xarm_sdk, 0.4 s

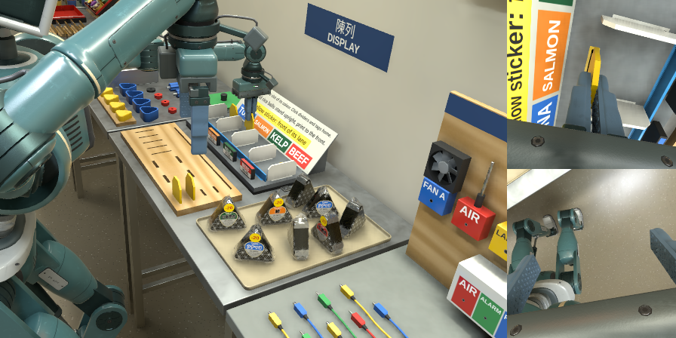R 324 -331 412, 0 0 -100, 0 -100 0, 110. L 610 396 88, 0 0 -100, -96 -26 0, 4. Base. Camera 229 -979 725, 24 83 -50, 97 -25 7
right.set_servo_cartesian([324.1, -330.6, 412.4, -180.0, 0.0, 0.0])
right.set_gripper_position(850)
left.set_servo_cartesian([610.1, 396.3, 87.6, -179.9, 0.0, -74.7])
left.set_gripper_position(31)
base.move(0.0, 0.0, 0.0)

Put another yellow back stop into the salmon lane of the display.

left.set_servo_cartesian([610.5, 395.7, 80.1, -179.9, 0.0, -74.7])
left.set_gripper_position(0)
